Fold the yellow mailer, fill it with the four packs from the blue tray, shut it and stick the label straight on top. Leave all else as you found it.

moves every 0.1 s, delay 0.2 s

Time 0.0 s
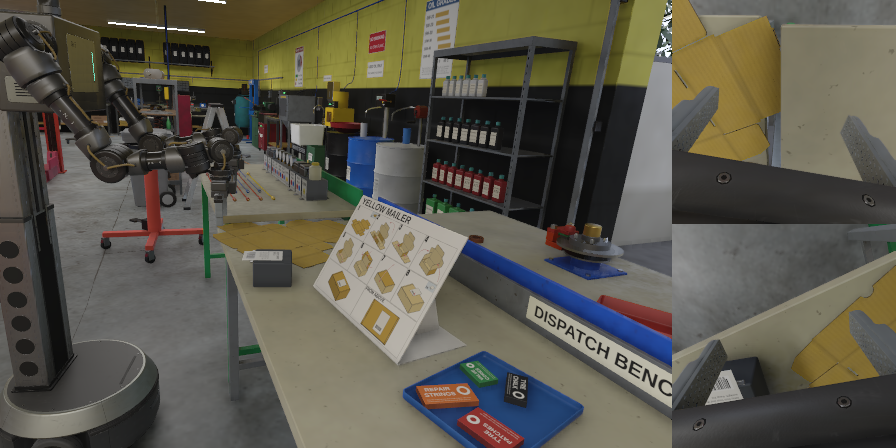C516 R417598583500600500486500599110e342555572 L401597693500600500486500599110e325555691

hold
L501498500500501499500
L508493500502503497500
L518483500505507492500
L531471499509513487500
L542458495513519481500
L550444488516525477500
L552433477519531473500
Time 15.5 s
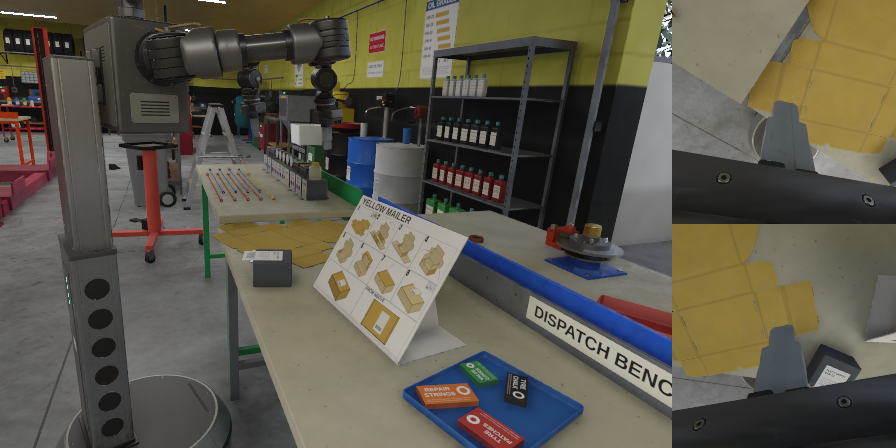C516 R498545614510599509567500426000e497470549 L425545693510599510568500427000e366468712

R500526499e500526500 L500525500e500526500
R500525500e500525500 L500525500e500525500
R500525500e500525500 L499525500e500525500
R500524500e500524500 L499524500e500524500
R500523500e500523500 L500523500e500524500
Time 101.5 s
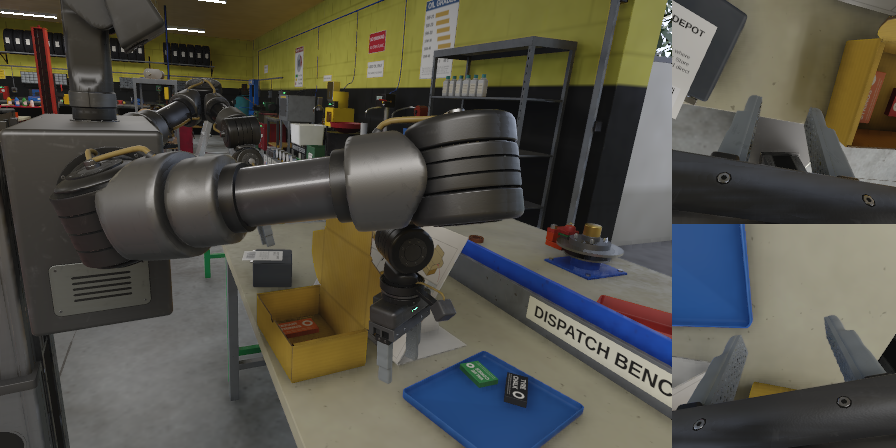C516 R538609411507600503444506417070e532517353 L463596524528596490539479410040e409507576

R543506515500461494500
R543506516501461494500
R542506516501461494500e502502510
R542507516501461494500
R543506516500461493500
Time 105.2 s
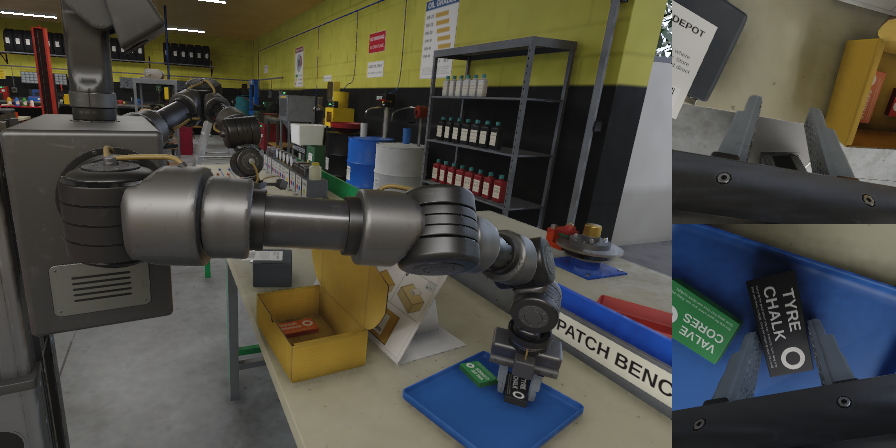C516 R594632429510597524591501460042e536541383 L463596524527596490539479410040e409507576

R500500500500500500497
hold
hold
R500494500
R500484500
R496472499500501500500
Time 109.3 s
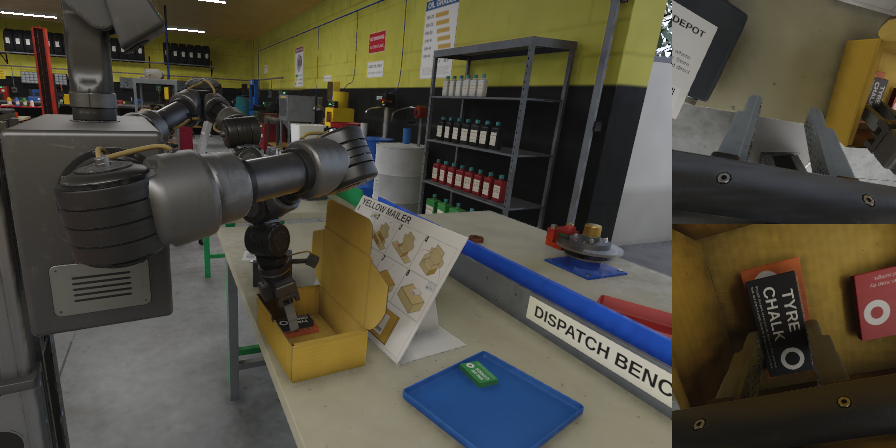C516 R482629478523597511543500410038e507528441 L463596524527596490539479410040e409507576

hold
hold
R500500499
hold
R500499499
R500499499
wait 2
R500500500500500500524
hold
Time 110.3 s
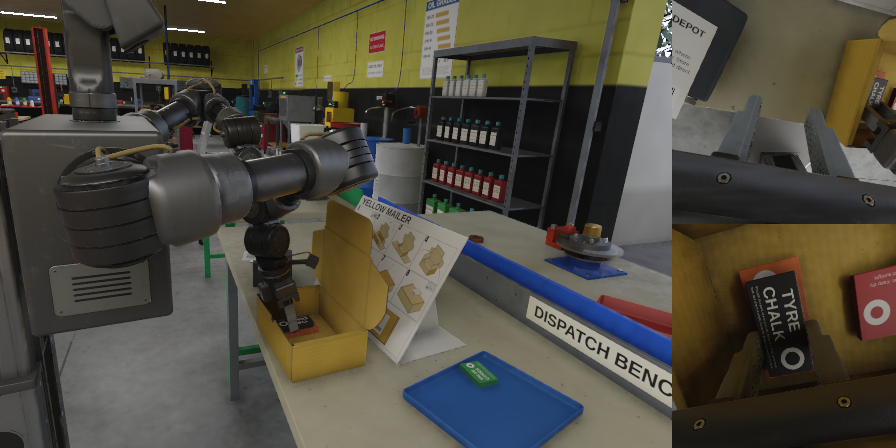C516 R482629478523597512543500410038e507528441 L463596525527596490539479410040e409507576

hold
hold
R500498500
R500489500
R500477500
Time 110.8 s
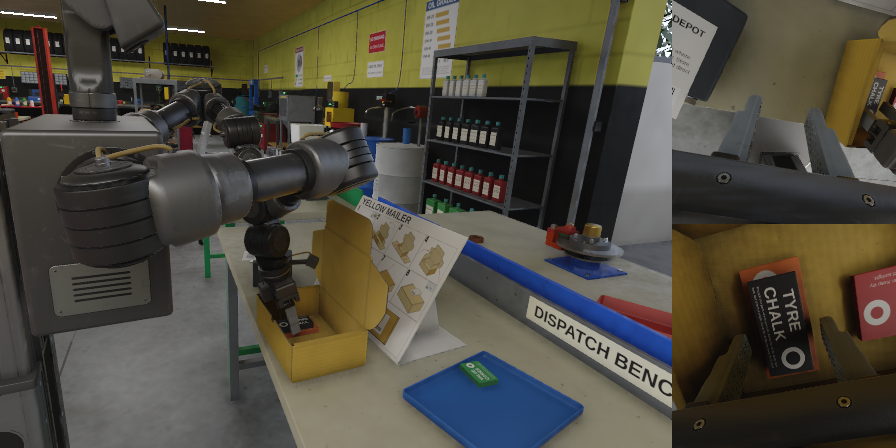C516 R482629478523597512543500410062e507528441 L463596525527596490539479410040e409507576

R501463499
R501455497
R505455490e503458485
R511464480e505455479
R521478463e516465468
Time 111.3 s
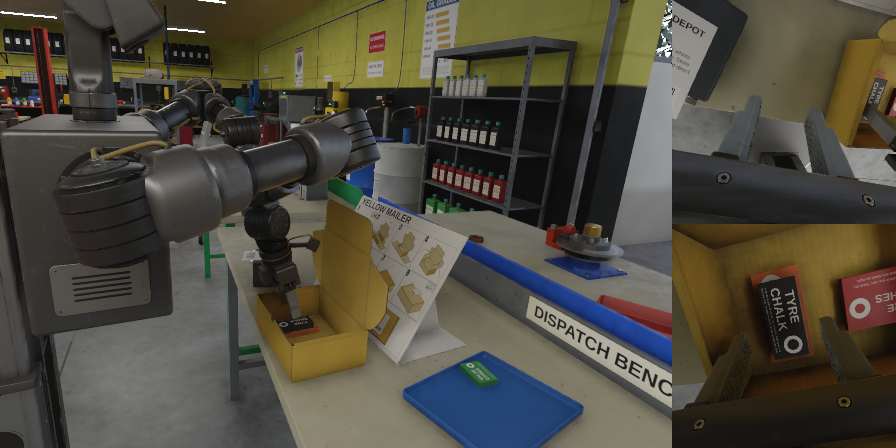C516 R483612477523596512543501410062e508514437 L463596525527596490539479410040e409507576

R528490450e529482458
R533498441e536492450
R534500439
R534500438
R533500439
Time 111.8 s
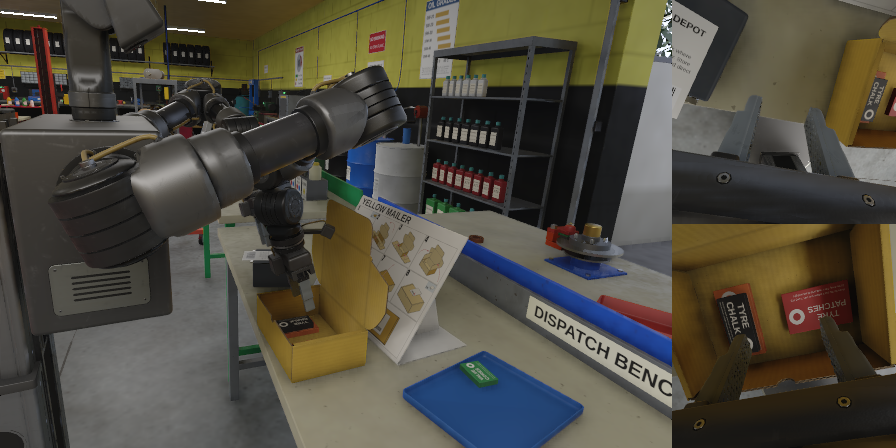C516 R494606457523597512543501410062e519504417 L463596525528596490539479410040e409507576

R533500439
R534500440e523504423
R535500443500502500500e517505419
R536500449500505501500e510507418
R539500460500510502500e505512425
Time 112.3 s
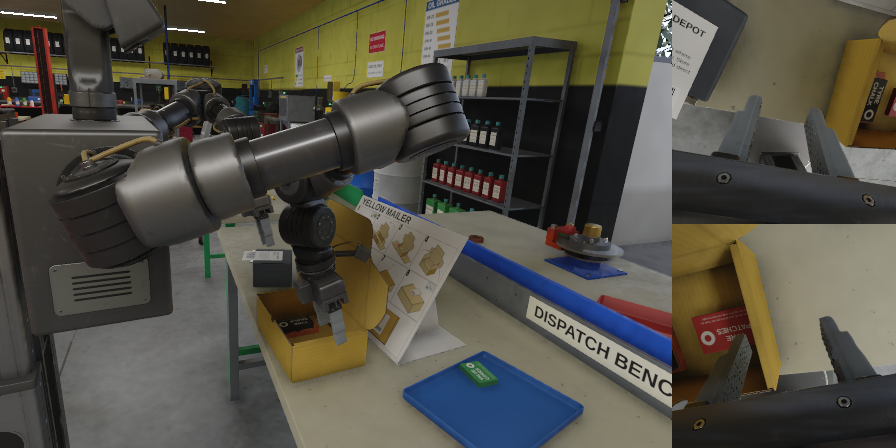C516 R509606427523597512543501410062e531506381 L463597525528596490539479410040e409507576

R542500471501515502500e501513438
R544500485501520503500
R545500496501524504500
R546500509501528504500
R548499517502532505500
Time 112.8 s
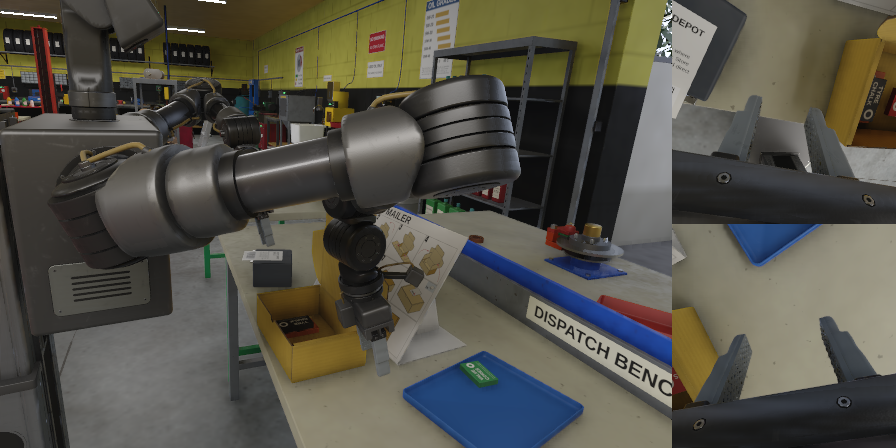C516 R528606411521597509522504403062e531511355 L463596524528596490539480410040e409507576

R549500523502534505500
R549500525502535505500
R546503525502534505500e503503536
R544504526502534505500e502504540
R544508530502536505500e502512546
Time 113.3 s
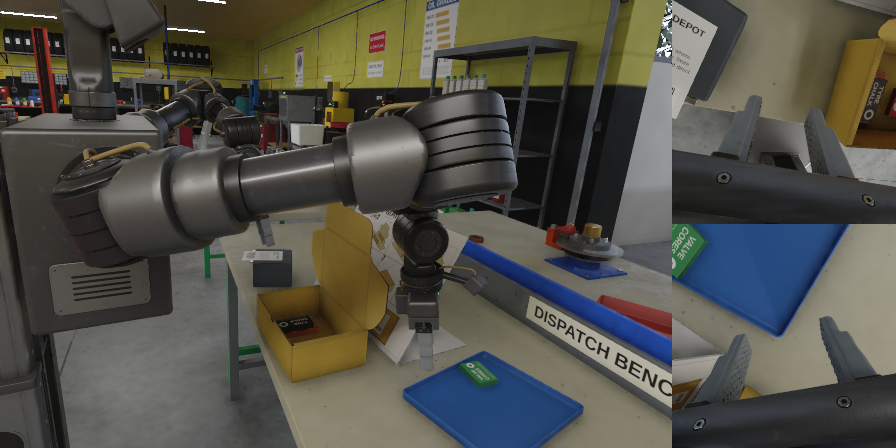C516 R552607420515599501468506405062e533514365 L463596524528596490539480410040e409507576

R544513535503539505500e501521555
R543519538503540506500
R539523537502538506500e491532571
R531521532502531504500e485535568
R522515525501523502500e483533559
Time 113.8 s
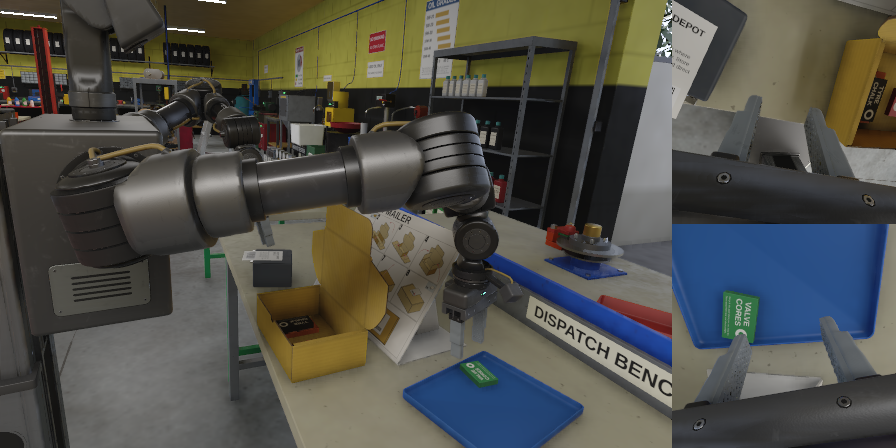C516 R573612434504600499419503442062e533524393 L463596524527596490539480410040e409507576

R512508515501513501500
hold
hold
hold
hold
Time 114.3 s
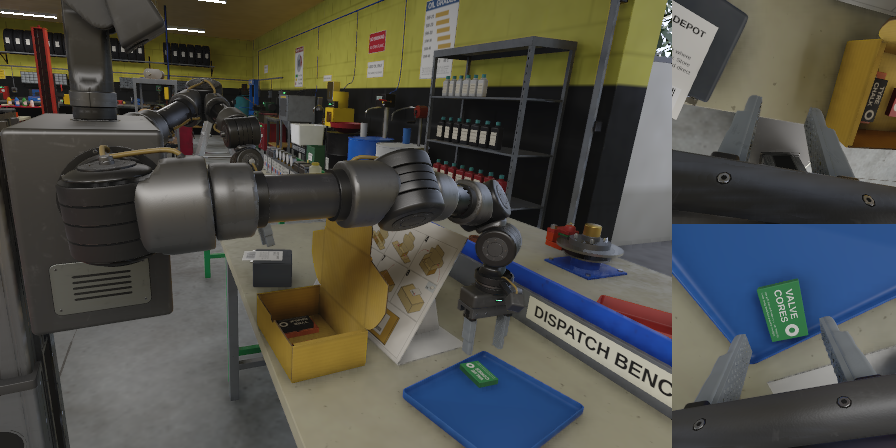C516 R581618443500600500406500466062e529533410 L463597525527596490539479410040e409507576

R500507500500500500496
R499515500
R499523500
R500526500
R501525500
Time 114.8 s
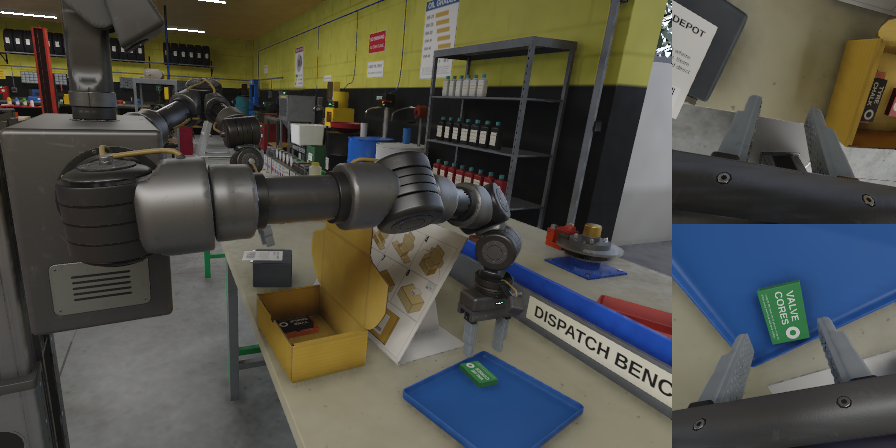C516 R580621442500600500406500466058e529537410 L463596525528596490539479410040e409507576

R500521500
R500515500
R500510500
R500506500
R500503500
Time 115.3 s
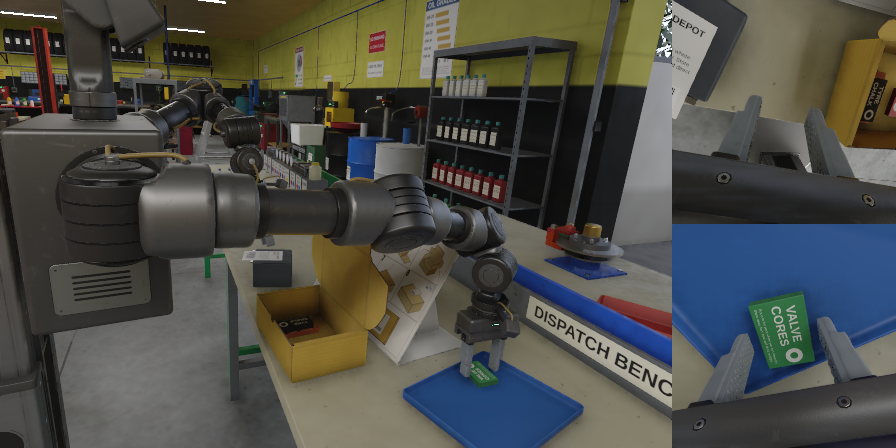C516 R581631442500600500406500466058e527544413 L463596525527596490539479410040e409507576

hold
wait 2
R500499500500500500497
hold
hold
R500500500500500500497
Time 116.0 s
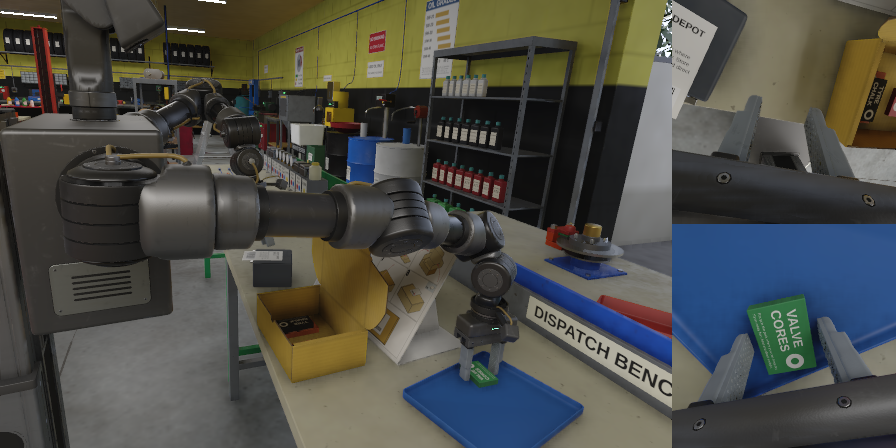C516 R581632442501600500406501466057e527545413 L463596524527596490539479410040e409507576

hold
R500500499500500500497
hold
R500500499500500500497
hold
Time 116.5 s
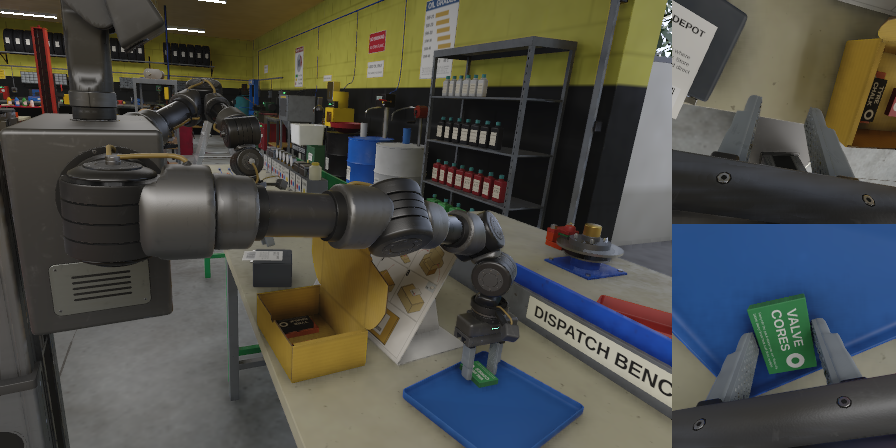C516 R581632442501600500406501466049e527545413 L463596524527596490539479410040e409507576

R500500500500500500497
hold
R499500500500500500497
hold
hold
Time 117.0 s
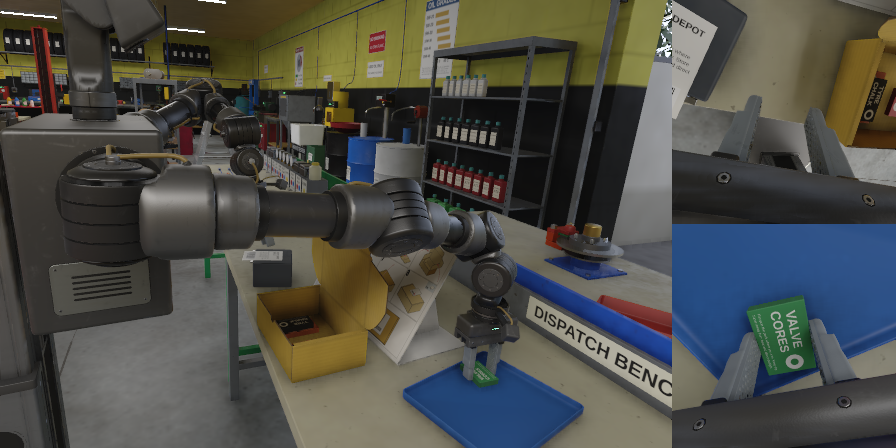C516 R581632442501600500406501466044e527545413 L463596524527596490539479410040e409507576

R500494500
R500484500
R499470498
R494460493
R486456484500499500500
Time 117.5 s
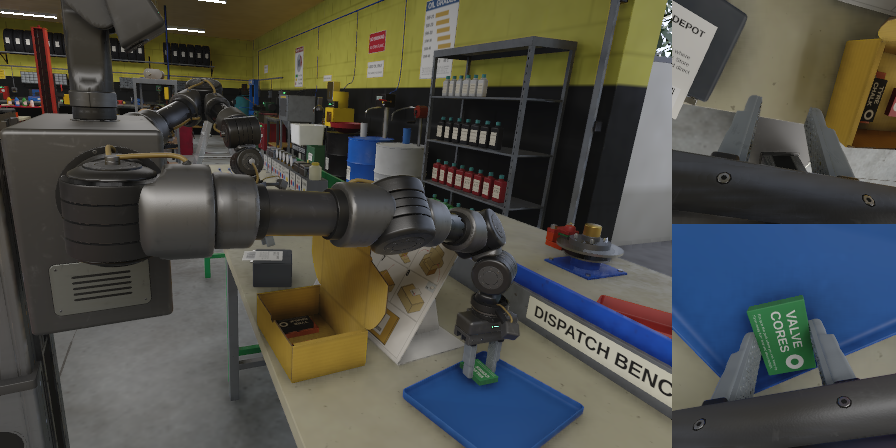C516 R581629442501600500406501466043e528540410 L463597525527596490539479410040e409507576

R475458473500498500500
R465463465500497500500e515462426
R455468459500497500500e508462426
R447476458500497501500e501465432
R442484461500497501500e497473441
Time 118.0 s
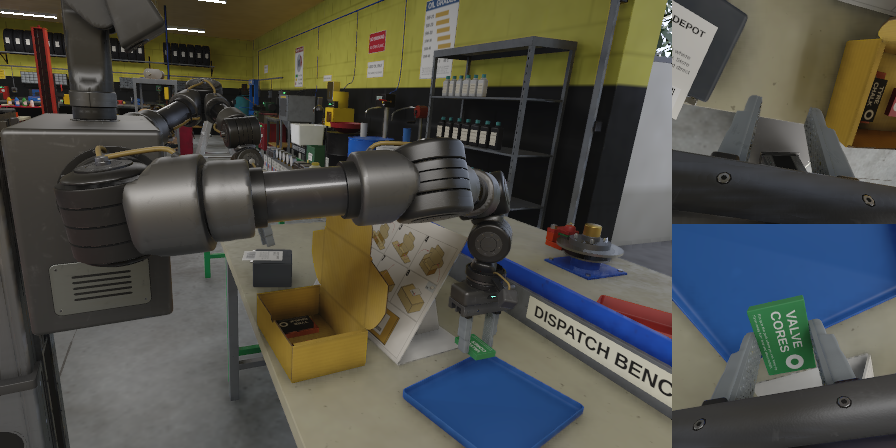C516 R570610432502600500407502464043e535521381 L463596524527596490539479410040e409507576

R441492465e495480452
R439497468500498501500e494486460
R438500471499498502500e495492468
R438501479499497502500e496495481
R442500491
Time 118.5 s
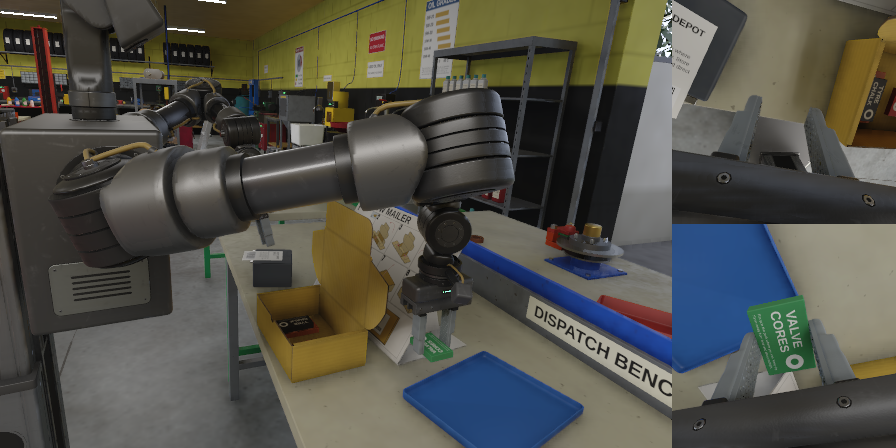C516 R543604416502600501408502460043e532512358 L463596524527596490539479410040e409507576

R446500506500498501500
R451501522
R455502537
R460501549
R463500558e493494574
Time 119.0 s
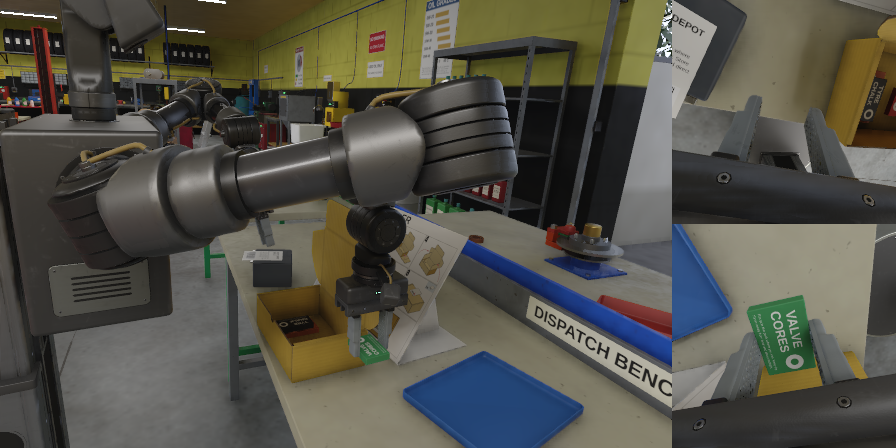C516 R515604420502600501410502457043e532510367 L463596524527596490539480410040e409507576

R465501561
R467503560
R470509554
R479520540
R488532523
